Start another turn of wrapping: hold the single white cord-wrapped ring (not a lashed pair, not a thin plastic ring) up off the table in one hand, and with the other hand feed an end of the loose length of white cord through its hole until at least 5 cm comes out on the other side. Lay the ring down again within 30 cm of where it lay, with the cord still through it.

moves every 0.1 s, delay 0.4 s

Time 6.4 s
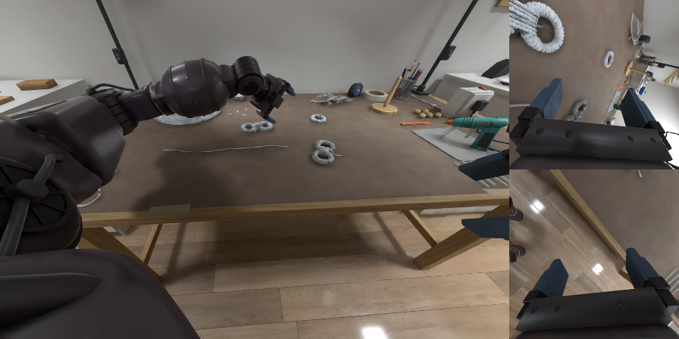C542 R590554291474586545551472582094e631540194 L526558392557564552564426522094e418546346

R530499515501514513500 L544507530517518524500
R530499515501514513500 L543507530516518524500
R528498514501513512500 L541507528515518523500
R526499513501511512500 L538507526513516521500
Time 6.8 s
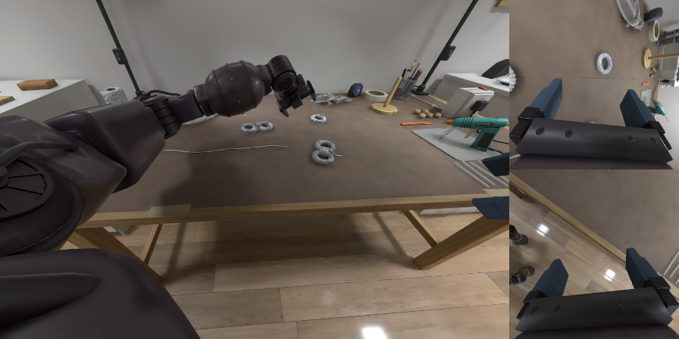C542 R601553297471580552569480570094e631541192 L543561403549568555584447490094e437547350

R520499511501509510500 L529506521510513516500
R514500507500507506500 L520504515507509511500
R507499504500504503500 L510503509504505506500
R503499502
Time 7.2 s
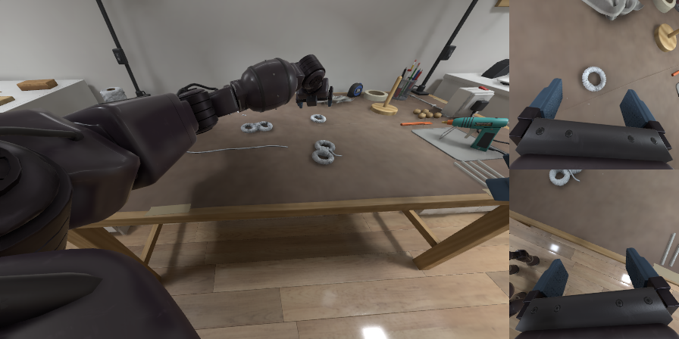C542 R614553304467573559584495554094e630544194 L563564416539571559589487456094e467543351

hold
L499501501500500500500
hold
R500500500 L500500500
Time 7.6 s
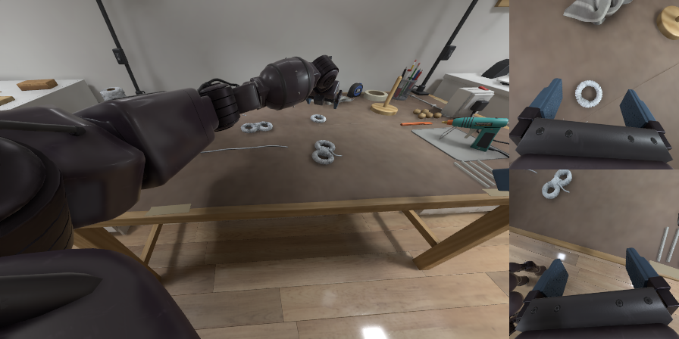C542 R618552306466571562588501548094e630545195 L569564420537571560585500448094e477540349

L500504501500500500482
L501512504
L502522506
L503531508
L502532507
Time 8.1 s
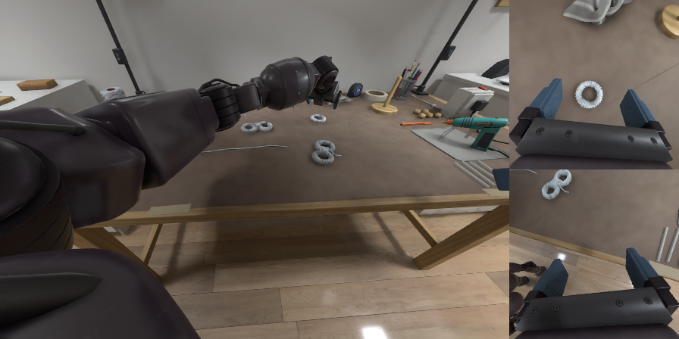C542 R618552306466571562588500548094e630545195 L569565420537571560585500448094e477540349

L501527504
L501519501
L500512500
L500507500
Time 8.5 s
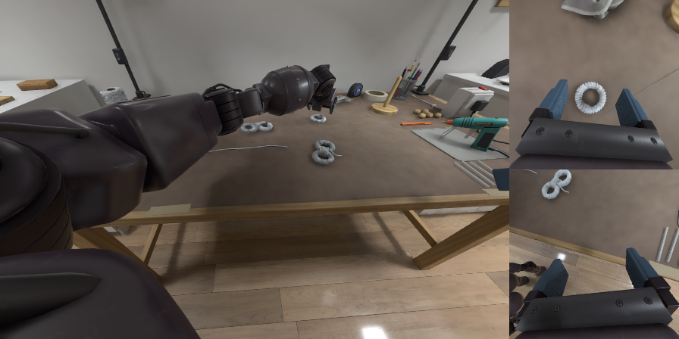C542 R618552306466571562588500548094e630545195 L569574423537571560585500448076e480544347

R500501500 L499506500
hold
hold
hold
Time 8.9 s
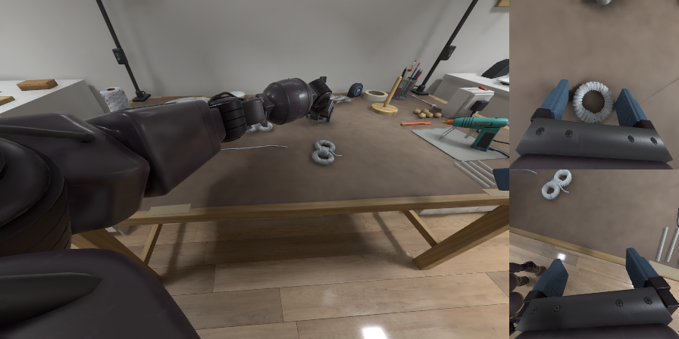C542 R618552306466571562588500548094e630545195 L570581423537570561585500447076e481547346

L500503500
L499501500499499500497
hold
hold
hold
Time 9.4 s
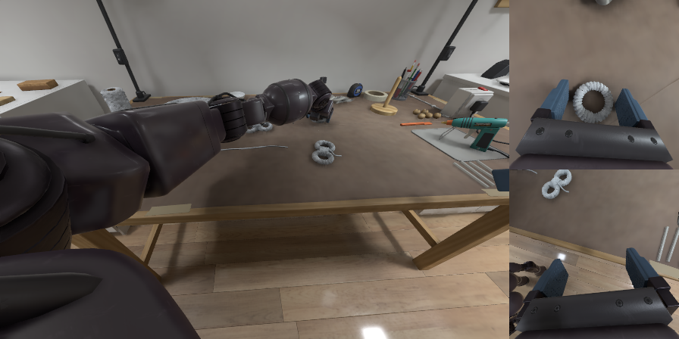C542 R618553306466571562588500548094e630545195 L570581423537570561585501447076e481547346

hold
L501501499499500500497
hold
L501501499499500499497
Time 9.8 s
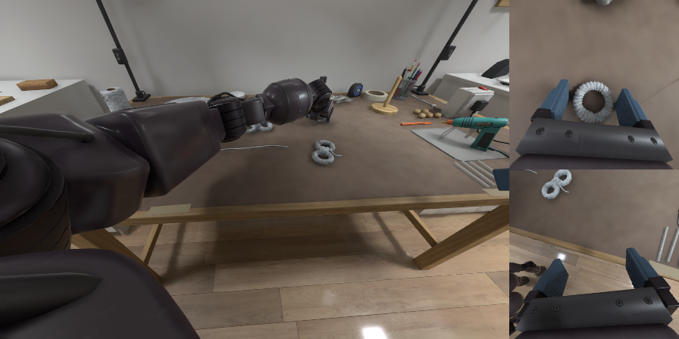C542 R618552306466571562588500548094e630545195 L569581423537570561585501448073e481547346

hold
L501501500500500500497
hold
L501501499499500500497
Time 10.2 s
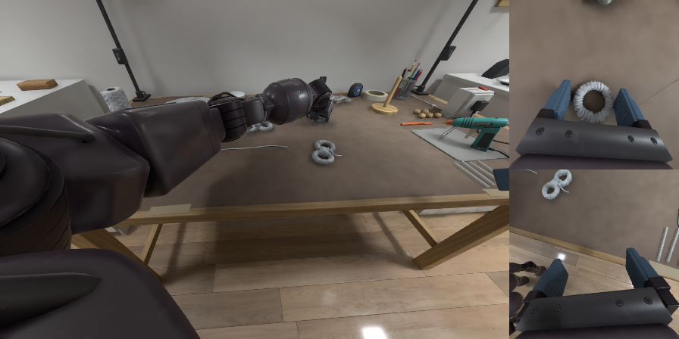C542 R618552306466571562588500548094e630545195 L569581423537571560585501448067e481546346

L501501500499500499500
L501501500500500499497
hold
L500501500500500500497
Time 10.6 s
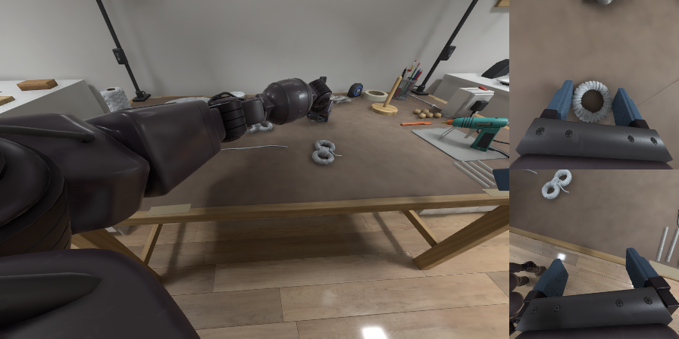C542 R618552306466571562588500548094e630545195 L569581423536571561585501448063e481546346

hold
hold
L501501499499500499497
hold
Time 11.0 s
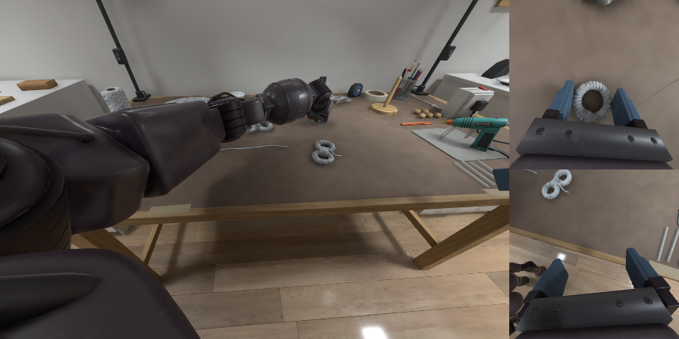C542 R618552306466571562588500548094e630545195 L569581423537571561585501448060e481547346

hold
L501499499500500500497
L501496498
L502487495500501500500
L504479489500502500497
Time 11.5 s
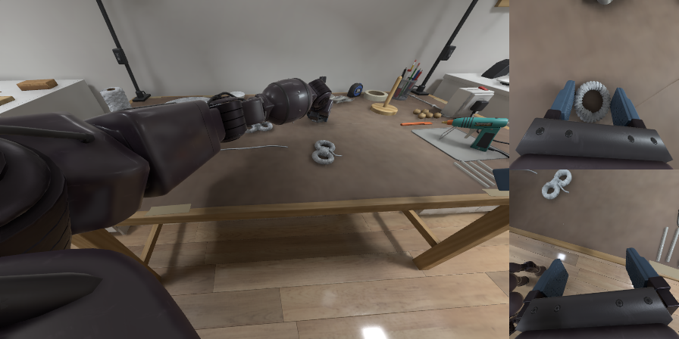C542 R618552306466571562588500548094e630545195 L569581423537571560585500448058e481547346

L508478477500505500500
L512483465500508500500
L517491453500511500497
L520495445500513500500
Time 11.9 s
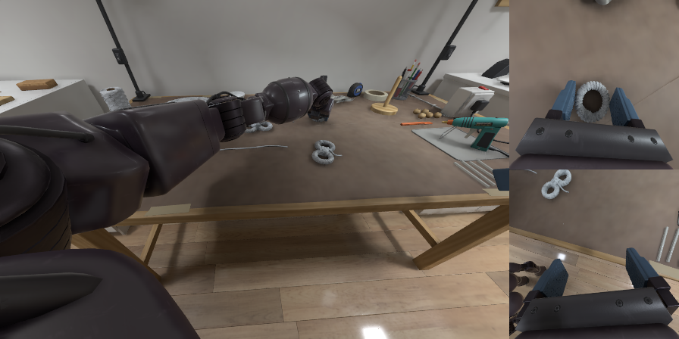C542 R618552306466571562588500548094e630545194 L570577422537571560585500447056e479545347

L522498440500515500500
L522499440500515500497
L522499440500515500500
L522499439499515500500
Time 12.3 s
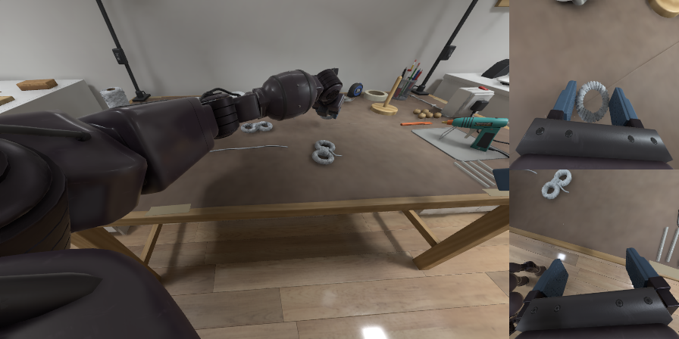C542 R618552306466571562588500548094e630545195 L575571409543571556579500439054e475545348

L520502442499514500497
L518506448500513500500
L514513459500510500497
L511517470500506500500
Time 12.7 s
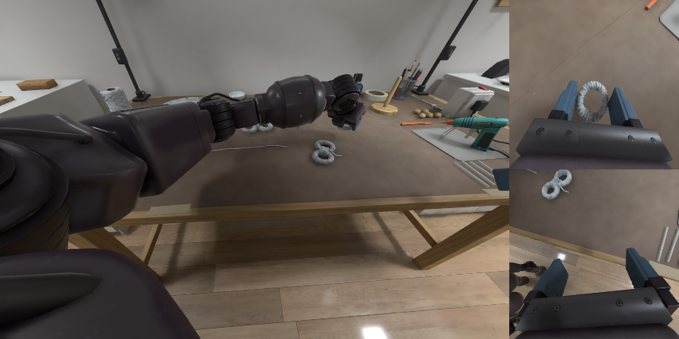C542 R618552306466571562588500548094e630545195 L585570381555571545563500422052e474549348

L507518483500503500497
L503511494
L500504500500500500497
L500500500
